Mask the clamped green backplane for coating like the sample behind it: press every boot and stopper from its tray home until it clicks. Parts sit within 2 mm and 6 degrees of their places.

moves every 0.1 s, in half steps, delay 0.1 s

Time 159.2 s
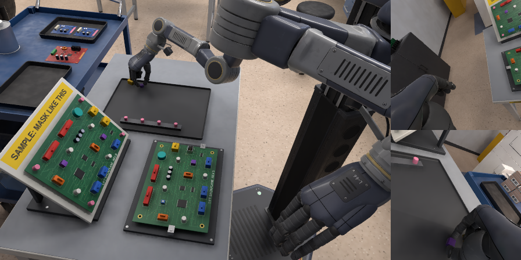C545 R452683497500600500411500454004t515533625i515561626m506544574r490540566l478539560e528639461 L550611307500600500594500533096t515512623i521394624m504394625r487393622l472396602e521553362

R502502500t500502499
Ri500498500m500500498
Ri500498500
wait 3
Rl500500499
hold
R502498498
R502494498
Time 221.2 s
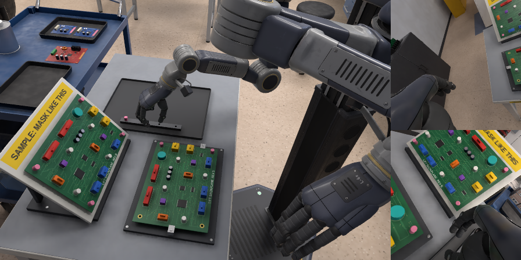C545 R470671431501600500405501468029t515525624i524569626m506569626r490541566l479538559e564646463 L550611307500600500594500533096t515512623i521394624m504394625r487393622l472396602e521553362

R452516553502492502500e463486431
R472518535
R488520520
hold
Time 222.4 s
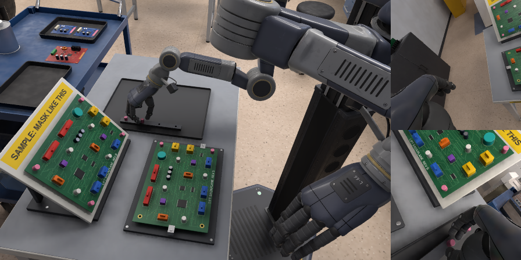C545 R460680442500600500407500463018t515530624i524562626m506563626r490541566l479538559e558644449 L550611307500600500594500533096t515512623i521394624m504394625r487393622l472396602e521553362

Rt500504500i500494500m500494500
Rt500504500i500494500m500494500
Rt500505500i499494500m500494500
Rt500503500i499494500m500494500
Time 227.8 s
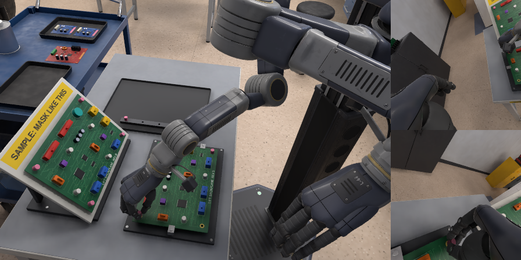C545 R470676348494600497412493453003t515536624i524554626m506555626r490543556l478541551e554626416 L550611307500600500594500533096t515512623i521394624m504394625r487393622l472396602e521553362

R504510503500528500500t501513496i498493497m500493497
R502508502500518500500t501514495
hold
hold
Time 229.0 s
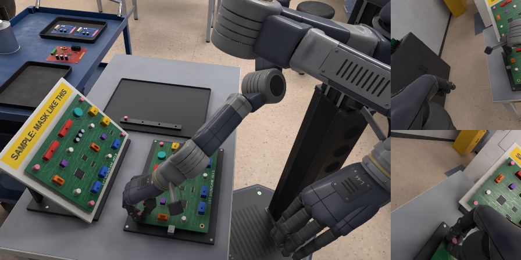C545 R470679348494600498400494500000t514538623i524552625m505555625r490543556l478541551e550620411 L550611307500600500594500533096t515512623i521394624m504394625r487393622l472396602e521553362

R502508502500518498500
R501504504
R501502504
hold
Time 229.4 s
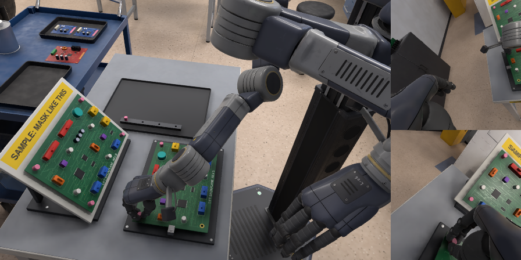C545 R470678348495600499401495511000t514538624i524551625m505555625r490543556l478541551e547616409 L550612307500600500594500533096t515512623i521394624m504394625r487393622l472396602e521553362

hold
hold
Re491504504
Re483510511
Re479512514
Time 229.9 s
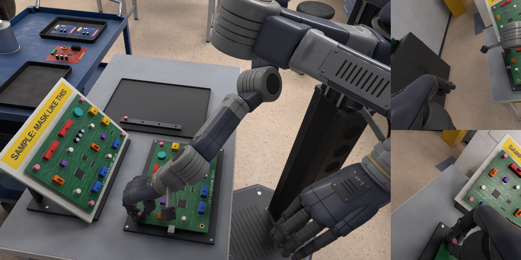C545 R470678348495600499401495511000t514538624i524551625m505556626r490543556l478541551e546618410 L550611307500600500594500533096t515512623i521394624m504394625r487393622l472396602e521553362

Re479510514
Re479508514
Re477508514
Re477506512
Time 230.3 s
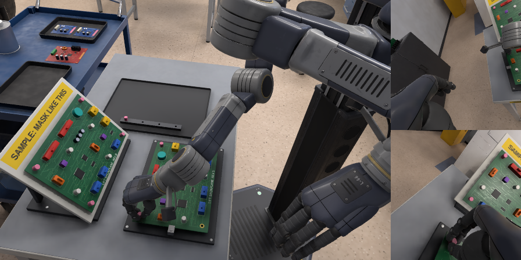C545 R470678348495600499401495511000t514538624i524551625m505555626r490543556l478541551e543619412 L550611307500600500594500533096t515512623i521394624m504394625r487393622l472396602e521553362

Rt502510497i499496498m500493497e480504510
R499498504500500498500t500502500i500499500m500499500
R499496504t500499500i500501500m500501500
R499498504500500498500t500498500i500503500m500503500
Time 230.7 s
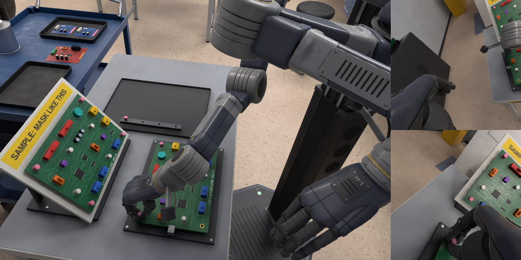C545 R470678348496600500401496511003t514536624i525552625m505557626r490543556l478541551e539620414 L550612307500600500594500533096t515512623i521394624m504394625r487393622l472396602e521553362

R499492504500500498500t500497500i500504500m500504500
R501480504500500498500t501495500i500508500m500505500r500499501l500499501
R501474504t501495500i500509500r500500503l501499504
R505480503500500498500t501497500i499506500m501502499r500498506l501499503
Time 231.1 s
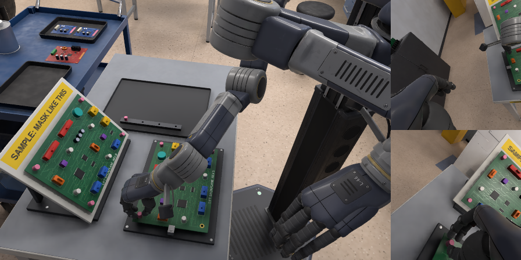C545 R470676348497600500401497511012t514532624i525558625m505561626r490543557l478541552e539620414 L550612307500600500594500533096t515512623i521394624m504394625r487393622l472396602e521553362

R511486506t501500500r500499503l501499506
R520492510498500498500r500497504
R525500515r500499505l500499504
R516512510500500498500l500500502
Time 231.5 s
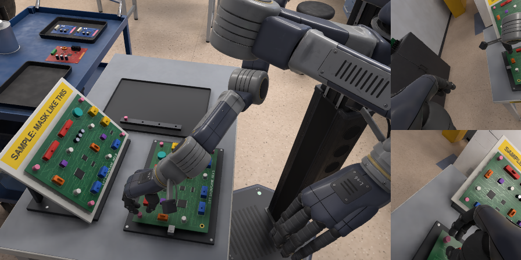C545 R474674350499600500401499511016t515531624i524562625m506562625r490540564l478539558e542623416 L550612307500600500594500533096t515512623i521394624m504394625r487393622l472396602e521553362

R505520505r500500502
R502522502500500498500r500500501
R504522503
R505522503
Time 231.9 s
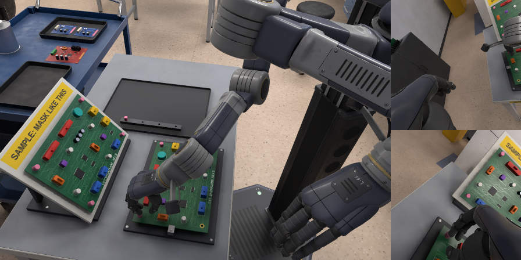C545 R474676350498600499401499511015t515531624i523560624m506562625r490540566l478539559e542623416 L550611307500600500594500533096t515512623i521394624m504394625r487393622l472396602e521553362

R505514505i501503501
R505498505i501504502
R505480507i501504502
R503464515
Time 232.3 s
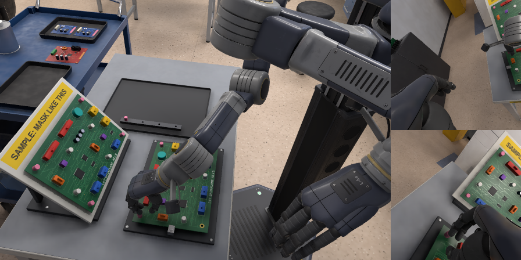C545 R474674350500600500401500511016t515531624i524563626m506562625r490540566l478539559e542623416 L550612307500600500594500533096t515512623i521394624m504394625r487393622l472396602e521553362

R502458537500496500500i500499500
R503470576500490500500
R502484609500488500500
R501494625500486500500
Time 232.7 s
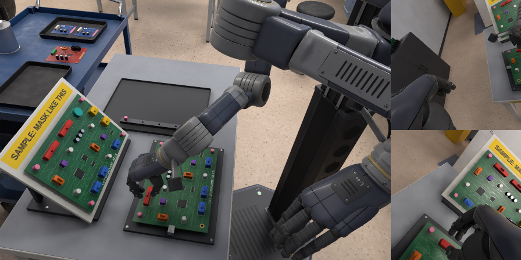C545 R474668361500600500400500506016t515531624i524563626m506562625r490540566l478539559e545629422 L550611307500600500594500533096t515512623i521394624m504394625r487393622l472396602e521553362

R502500629500486500500
R502500629500486500500
R502500629500484500500
R502500629500484500500
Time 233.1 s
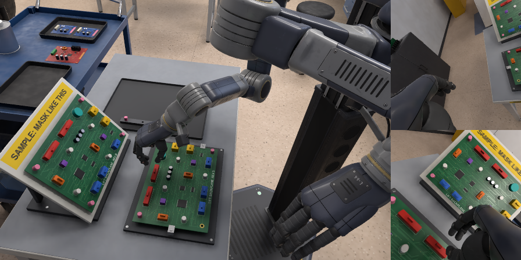C545 R475668393499600500400499493016t515531624i524562626m506562625r490540566l478539559e553644448 L550611307500600500594500533096t515512623i521394624m504394625r487393622l472396602e521553362

R502500629502486500500
R502500629502486498500
R502500627500486498500
R502500627500486500500
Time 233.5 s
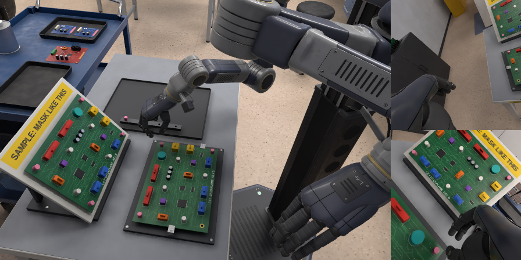C545 R475668417500600500401500483016t515531624i524562626m506562625r490540566l478539559e559646462 L550611307500600500594500533096t515512623i521394624m504394625r487393622l472396602e521553362

R497502624500486500500
R473504613500486500500
R445508589500484500500
R409514542500484500500
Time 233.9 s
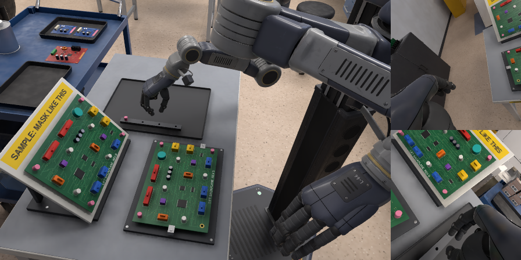C545 R471669443500600500404500473016t515531624i524562626m506562625r490540566l478539559e566646471 L550611307500600500594500533096t515512623i521394624m504394625r487393622l472396602e521553362

R389518504502486500500
R400516488502490500500
R425516488502494502500
R457520493502496502500
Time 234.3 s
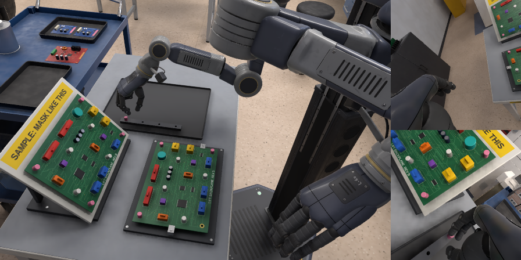C545 R448673444500600499407500464016t515531624i524562626m506562625r490540566l478539559e545644452 L549612307500600500594500533096t515512623i521394624m504394625r487393622l472396602e521553362

R480520496
hold
R500502498
hold
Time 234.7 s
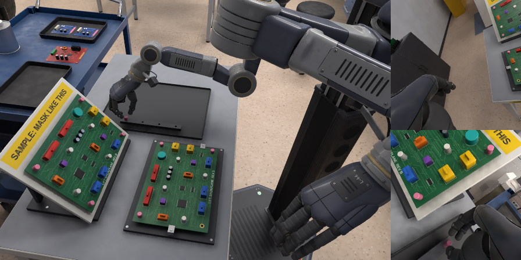C545 R445676444500600500407500463016t515531624i524562626m506562625r490540566l478539559e543643451 L550611307500600500594500533096t515512623i521394624m504394625r487393622l472396602e521553362

hold
hold
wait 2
R502500498
R502500498
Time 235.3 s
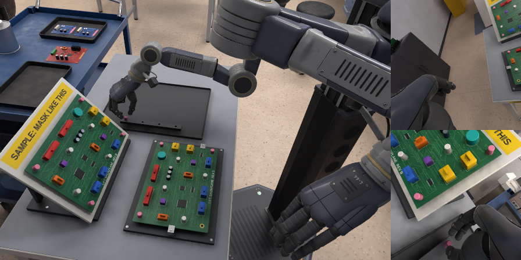C545 R445676444500600500407500463016t515531624i524562626m506562625r490540566l478539559e543643451 L550611307500600500594500533096t515512623i521394624m504394625r487393622l472396602e521553362

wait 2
R504498503
R503500507
R501508504
R502518502
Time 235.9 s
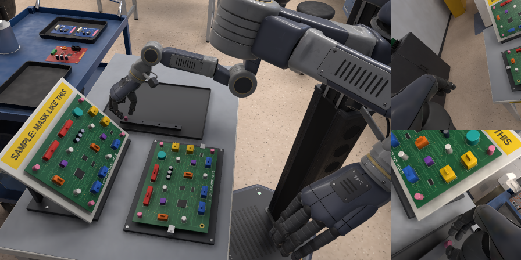C545 R445676444500600500407500463016t515531624i524562626m506562625r490540566l478539559e544643452 L550611307500600500594500533096t515512623i521394624m504394625r487393622l472396602e521553362

R502518500
R502512500
hold
R502500502
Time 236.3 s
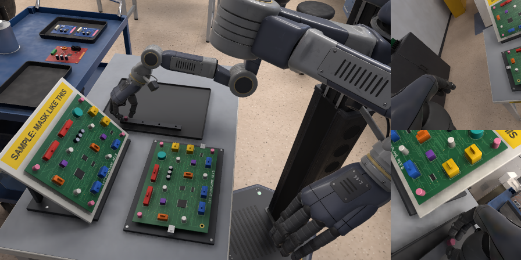C545 R445680444500600500407500463016t515531624i524562626m506562625r490540566l478539559e544643452 L550611307500600500594500533096t515512623i521394624m504394625r487393622l472396602e521553362

hold
hold
Rt500503500i500494499m500496500
Rt500504500
Rt500504500i500494499m500496500
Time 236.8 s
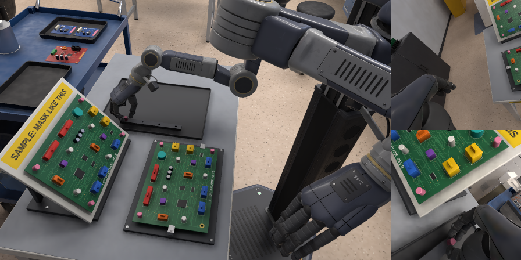C545 R445680444500600500407500463010t515534624i524558625m506559625r490540566l478539559e544643452 L550611307500600500594500533096t515512623i521394624m504394625r487393622l472396602e521553362

Rt500504500i500496500m500495500
Rt500504500i500496500
Rt500499500i500496500m500498500
Rt500504499i499499500m500499499r500500499
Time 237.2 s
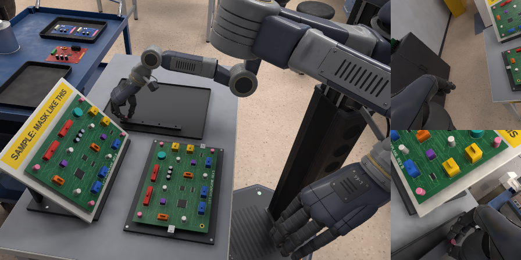C545 R445680444500600500407500463006t515535625i524554626m506556626r490540566l478539559e544643452 L550611307500600500594500533096t515512623i521394624m504394625r487393622l472396602e521553362

Rt500505498i499500499r500500497l501500498
Rt501507498i499499499m500498499
Rm500497499r500500497l501500497
Rt500504499
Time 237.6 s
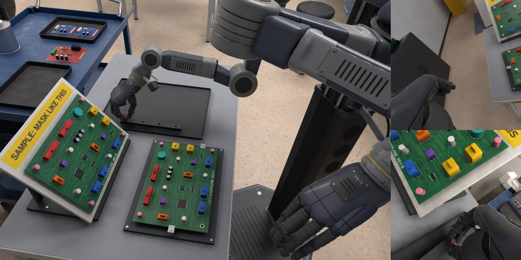C545 R445680444500600500407500463005t515536624i524555625m506557625r490540563l479539557e544643452 L550611307500600500594500533096t515512623i521394624m504394625r487393622l472396602e521553362

Rr500501498l500501498
hold
hold
R502498500
R502494500
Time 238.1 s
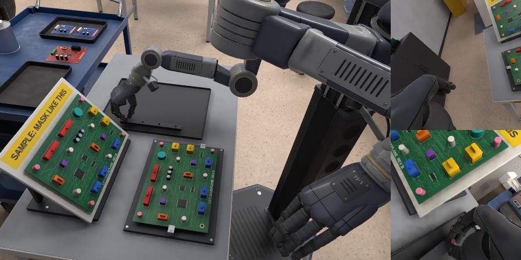C545 R445680444500600500407500463005t515536624i524555625m506557625r490541561l479540555e544643452 L550611307500600500594500533096t515512623i521394624m504394625r487393622l472396602e521553362

R502490500
R502484500
R504478501
R509468498
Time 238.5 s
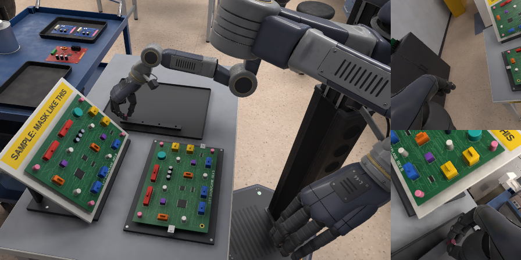C545 R445677444500600500407500463005t515536624i524555625m506557625r490541561l479540555e544643452 L550611307500600500594500533096t515512623i521394624m504394625r487393622l472396602e521553362

R522458492500498500500
R560454476500494500500
R595458454500490498500
R602470429500488498500
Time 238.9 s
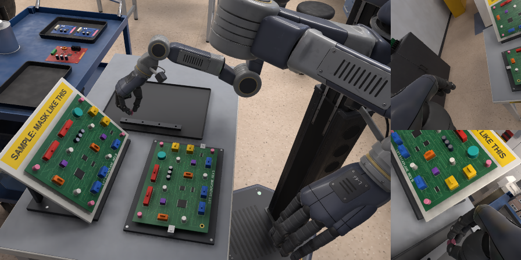C545 R454669440499600500408500461005t515536624i524555625m506557625r490541561l479540555e548644454 L549611307500600500594500533096t515512623i521394624m504394625r487393622l472396602e521553362

R592482409500488500500
R578494392498490500500
R567498383498490498500
R563500382500488498500
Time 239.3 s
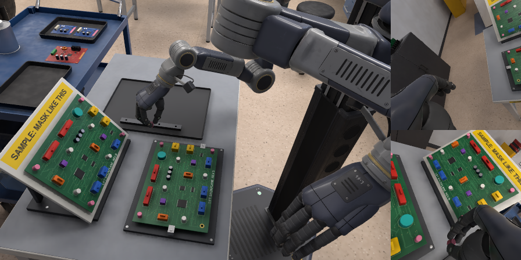C545 R474665416500600500412500452005t515536624i524555625m506557625r490541561l479540555e559646463 L550611307500600500594500533096t515512623i521394624m504394625r487393622l472396602e521553362

R561498382500488500500
R563498382498490500500e492498468
R563498382498490500500e493496456
R564498380500488500500
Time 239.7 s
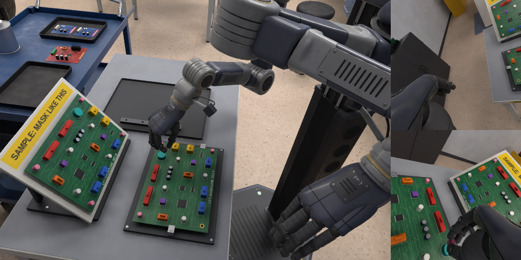C545 R488665390500600500416500445005t515536624i524555625m506557625r490541561l479540555e558646457 L550611307500600500594500533096t515512623i521394624m504394625r487393622l472396602e521553362

R563498382500488500500
R563498382498490500500
R561498384498490500500
R561498384500490500500
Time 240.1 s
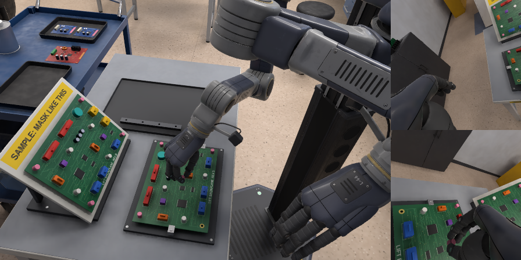C545 R501665363500600500421500439005t515536624i524555625m506557625r490541561l479540555e556643444 L550611307500600500594500533096t515512623i521394624m504394625r487393622l472396602e521553362

R560504388500490500500
R548522414498492500500
R532540445498494500500
R515542475
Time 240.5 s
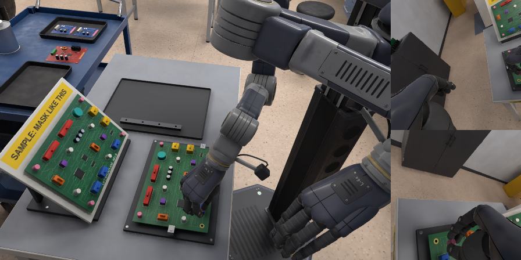C545 R511670343500600501425501434005t515536624i524555625m506557625r490541561l479540555e555638433 L550612307500600500594500533096t515512623i521394624m504394625r487393622l472396602e521553362

R503534495
R499518504
hold
hold
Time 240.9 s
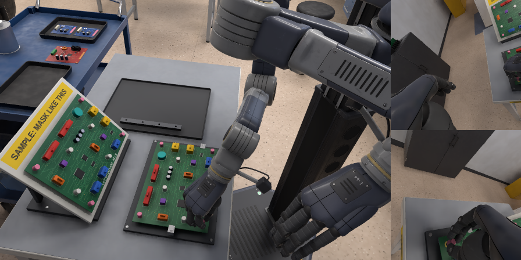C545 R511675342500600500425500434005t515536624i524555625m506557625r490541561l479540555e555638433 L550611307500600500594500533096t515512623i521394624m504394625r487393622l472396602e521553362

R502500502
R502500502498500502500t501506498i500497499m499496498
R501500504497500504500t501511497i499495498m499494497r500501498l500500499
R503500507494500507500t502514496i499493498m499492497l500500498
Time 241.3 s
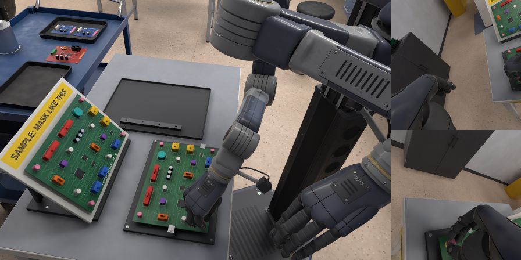C545 R511675342500600499425499434004t515536624i524555625m506556625r490541561l479540555e555639434 L550612307500600500594500533096t515512623i521394624m504394625r487393622l472396602e521553362

R503502505494500507500m500492497r500500497
R504504503495500505500i498494498r500501497l500501498
R504506503t500512496m500492496l500501498
R502506502
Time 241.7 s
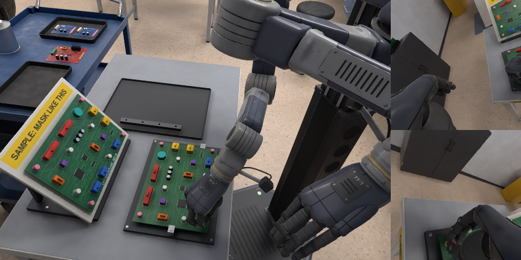C545 R511676343495600496425494434002t516538624i524553625m506556626r490542558l478541553e556640437 L550611307500600500594500533096t515512623i521394624m504394625r487393622l472396602e521553362

R502508502500508500500r499501499l500501499
R502510502500518500500
R502510502500526500500
R502510502500528500500
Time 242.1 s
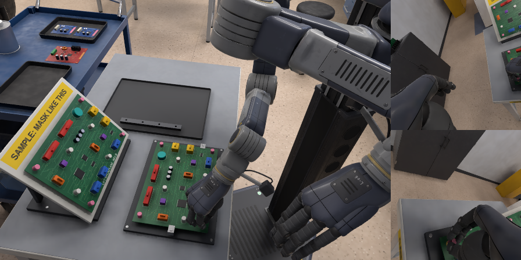C545 R511677342495600496418493443002t516538624i523553625m506556625r490543556l478542551e557639435 L550611307500600500594500533096t515512623i521394624m504394625r487393622l472396602e521553362

R503510505502518500500
hold
R501508504
hold
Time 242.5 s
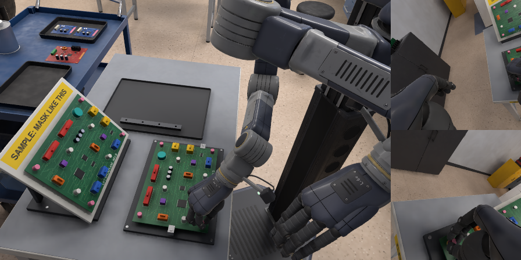C545 R512677342494600496414493449002t516538624i523553625m506556625r490543556l478542551e557639434 L550612307500600500594500533096t515512623i521394624m504394625r487393622l472396602e521553362

R501508504500502498500t500514495i499494498m500491496r500500499
R502512502501512496500t500516494m500490495
R502516502503522495500
R502520502503528495500i498494497
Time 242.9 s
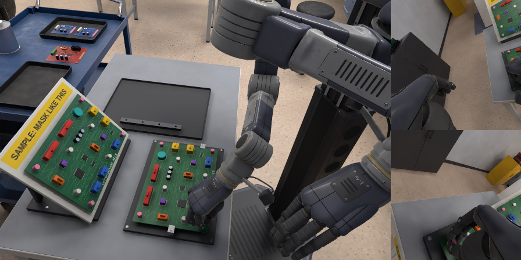C545 R511677342495600497411494455001t516538624i524553625m506556625r490543556l478542551e557638433 L550611307500600500594500533096t515512623i521394624m504394625r487393622l472396602e521553362

R504522503503532496500e512484472
R504518503500534498500e512482472
R504516503500534498500
R504516503502532498500
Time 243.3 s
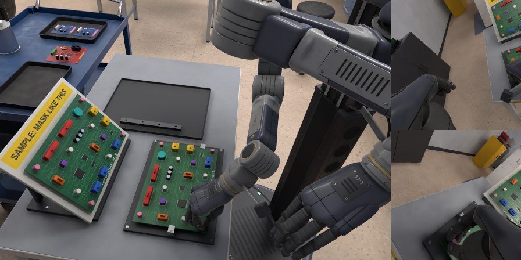C545 R511678342496600498402495480001t514538624i523552624m506557625r490543556l478542551e559634425 L550611307500600500594500533096t515512623i521394624m504394625r487393622l472396602e521553362

R504516503502530498500
R501510504500518498500t503516494i499496499
R501506506
R501506506
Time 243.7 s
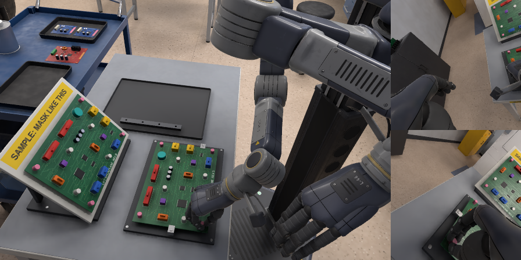C545 R511678342496600499400496493001t513538624i523551624m506558625r490543556l478542551e559631422 L550612307500600500594500533096t515512623i521394624m504394625r487393622l472396602e521553362

Rt504516494m499487494
hold
hold
R501504504502502498500t502508497i499498499m500493497
R499500504t499500500i500499500m501500500
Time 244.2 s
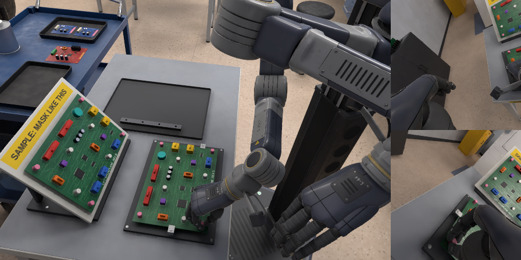C545 R512678342496600499400496493001t513538624i524552624m506558625r490543556l478542551e559631421 L550611307500600500594500533096t515512623i521394624m504394625r487393622l472396602e521553362

Rt500498500i500501500m500501500
R501498506500500498500t500498500i500503500m500503500
R501488506t500497500i500505500m500504500
R499478504500500498500t501496500i501508500m500504500r500499502l500499501
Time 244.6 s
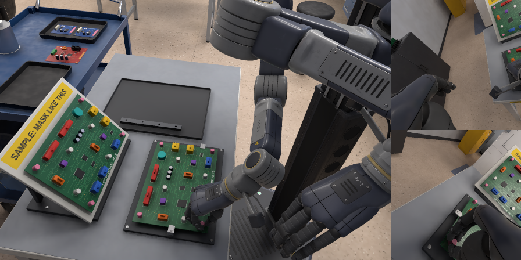C545 R511678342497600500400497493007t512536624i524554625m506560625r490543556l478542551e559631421 L550612307500600500594500533096t515512623i521394624m504394625r487393622l472396602e521553362

R501476504t502497500i500508500m500502500r501497503l501497503
R505482507498500498500i500506501r500498506l500499503
R516490511i499502501m500499500r500499504l501499506
R523498517500500498500t501499501
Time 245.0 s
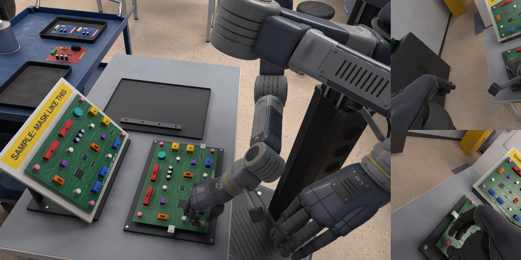C545 R512674343499600499400499493016t514532624i524563625m507563625r490540560l478540554e560631422 L550611307500600500594500533096t515512623i521394624m504394625r487393622l472396602e521553362

R518510514r500500502
R509518506r500500502
R504522503r500500502l500500501
R502522502r500500502
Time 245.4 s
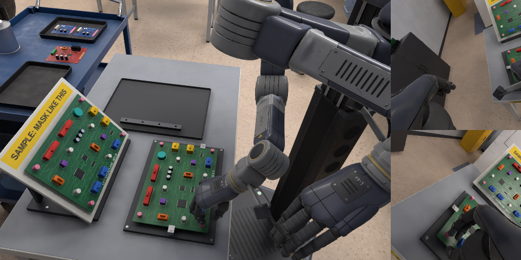C545 R515675345499600500400499493016t515531625i523561625m507562625r490540563l479540559e561632424 L550611307500600500594500533096t515512623i521394624m504394625r487393622l472396602e521553362

R503522505r500500502l500499501
R505520505503500496500i501503501r500500502
R505504505i502503501
R503490505i502504502
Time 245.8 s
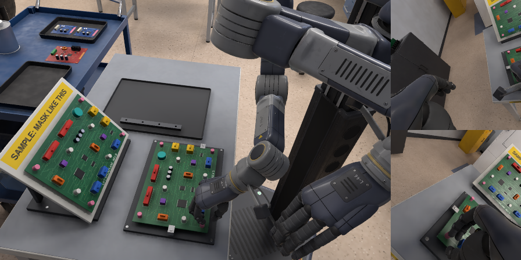C545 R515676345498600499400498494015t515531625i523561625m507562625r490540566l478539560e561632424 L550611307500600500594500533096t515512623i521394624m504394625r487393622l472396602e521553362

R502480502i501503501
R502476502i500501500
Ri499499500
R501494504i499498500
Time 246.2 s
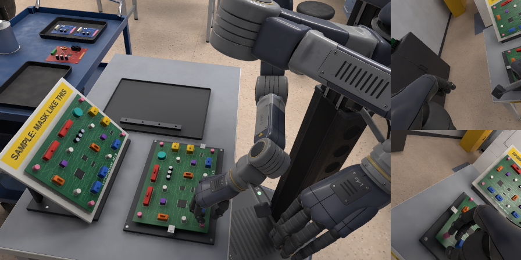C545 R515672345499600500400499494017t515531625i524564626m507562625r490540566l478539560e561632423 L550612307500600500594500533096t515512623i521394624m504394625r487393622l472396602e521553362

hold
hold
hold
hold
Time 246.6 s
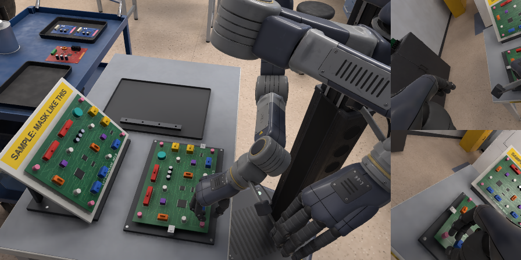C545 R515672345500600500400500493016t515531625i523562626m507562625r490540566l478539560e561632423 L550611307500600500594500533096t515512623i521394624m504394625r487393622l472396602e521553362

hold
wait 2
R499480504t500493500i500507500m500507500
R502458509500498500500t500485500i500516500m500516500
R511434525500492500500t500479500i500521500m500521500
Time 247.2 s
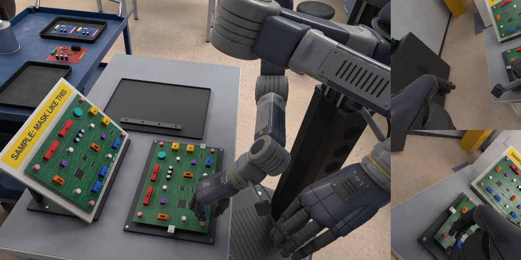C545 R515671345500600500400500493019t515530625i523563626m507564625r490540566l478539560e561632423 L550611307500600500594500533096t515512623i521394624m504394625r487393622l472396602e521553362

R523422548500488500500
R534432572500486500500
R543450589500486500500t500497499i500502499
R538466581500488500500
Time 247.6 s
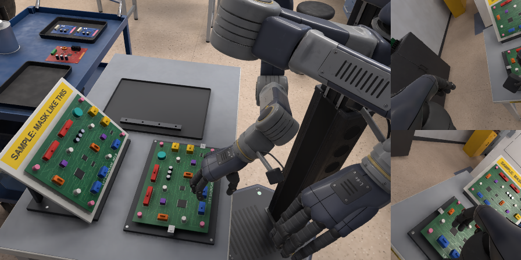C545 R520655357499600500401499485060t515510625i523584626m507584625r490540566l478539560e563638433 L550612307500600500594500533096t515512623i521394624m504394625r487393622l472396602e521553362

R530474563
R521482545502496498500
R514488530
R509494516
